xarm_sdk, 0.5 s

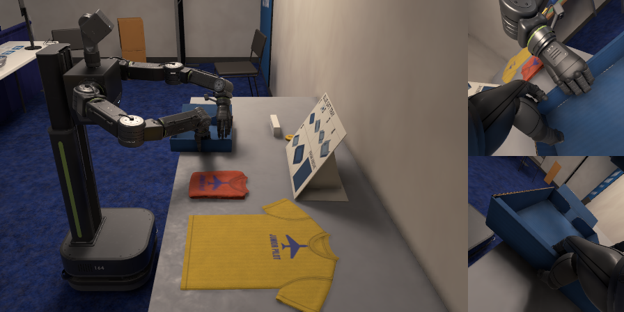R 509 -158 18, 0 -3 -100, -1 100 -3, 8, tips 13 33 102, 17 53 105, 3 53 105, -11 52 101, -24 50 92. L 599 -110 73, -1 0 -100, -1 100 0, 65, tips 13 -2 105, 18 -75 105, 4 -84 105, -10 -77 102, -23 -79 90. Base. Camera 628 -1746 808, 2 89 -46, 100 -2 1
right.set_servo_cartesian([508.7, -157.9, 18.1, -178.2, -0.1, -179.5])
right.set_gripper_position(81)
right.move_thumb(13.3, 32.7, 102.2)
right.move_index(17.1, 53.1, 105.0)
right.move_middle(2.6, 52.8, 104.6)
right.move_ring(-10.8, 52.3, 101.3)
right.move_little(-23.6, 50.4, 91.9)
left.set_servo_cartesian([599.3, -110.5, 73.4, 180.0, -0.6, -179.4])
left.set_gripper_position(683)
left.move_thumb(13.0, -2.2, 104.6)
left.move_index(17.6, -75.3, 105.2)
left.move_middle(3.7, -83.7, 104.6)
left.move_ring(-10.4, -77.2, 102.2)
left.move_little(-23.3, -79.1, 90.2)
base.move(0.0, 0.0, 0.0)

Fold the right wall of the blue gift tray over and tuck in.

right.set_servo_cartesian([509.2, -158.5, 20.5, -179.7, 0.0, -179.5])
right.set_gripper_position(522)
right.move_thumb(13.1, 6.9, 104.6)
right.move_index(17.1, 73.4, 105.1)
right.move_middle(3.6, 72.6, 105.6)
right.move_ring(-10.8, 70.4, 102.5)
right.move_little(-23.6, 74.5, 91.9)
left.set_servo_cartesian([599.3, -109.3, 81.3, 178.8, -0.8, -179.3])
left.set_gripper_position(584)
left.move_thumb(12.5, -5.4, 104.5)
left.move_index(17.6, -73.7, 106.0)
left.move_middle(3.7, -74.1, 105.3)
left.move_ring(-10.4, -74.2, 102.3)
left.move_little(-23.3, -76.1, 91.2)
base.move(-0.1, 0.0, 0.0)
